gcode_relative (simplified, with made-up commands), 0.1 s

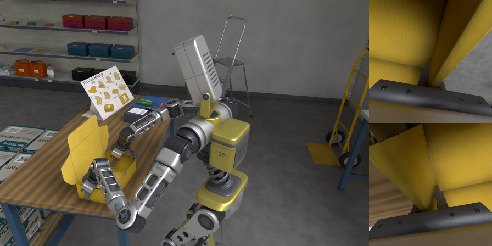R 501 144 836, 40 15 -91, -32 95 1, 23. L 431 378 831, 42 12 -90, -31 95 -2, 9. Base. Camera -433 944 1723, 47 -74 -48, -84 -54 3

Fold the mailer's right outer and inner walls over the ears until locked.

T1 G91 G1 X0.6 Y-1.9 Z0.3 A0.0 B0.0 C0.0 S19.6
T2 G91 G1 X-0.5 Y0.8 Z0.0 A0.0 B0.0 C0.0 S7.6
